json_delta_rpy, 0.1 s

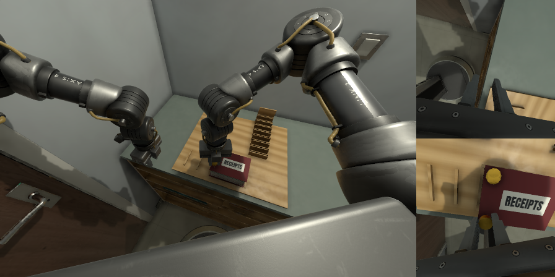R 395 -90 112, 0 -1 -100, -14 -99 1, 23. L 451 160 110, 7 12 -99, 87 -50 0, 26. Base. Camera 125 -14 611, 62 -11 -78, -18 -98 0

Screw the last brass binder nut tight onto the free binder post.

{"right": {"position": {"x": -1.1, "y": 0.7, "z": -3.5}, "grip": 0.00}}
